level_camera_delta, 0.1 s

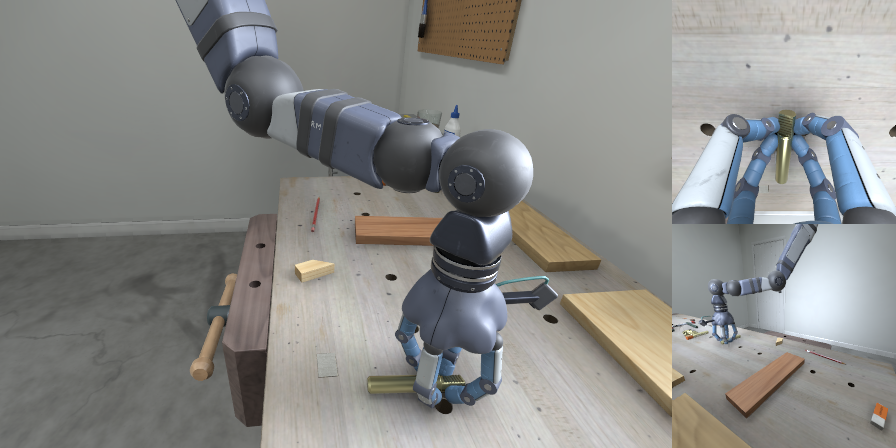R 125 352 282, 0 100 0, -62 0 -78, 19, tips 0 -17 146, 19 5 145, 4 19 145, -15 -4 144. Base. Camera 366, 1 47 88, 100 -2 0

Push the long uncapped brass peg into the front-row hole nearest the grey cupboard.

R500500500500500500485t500513493i482490490m494481489r514507492 B500500500
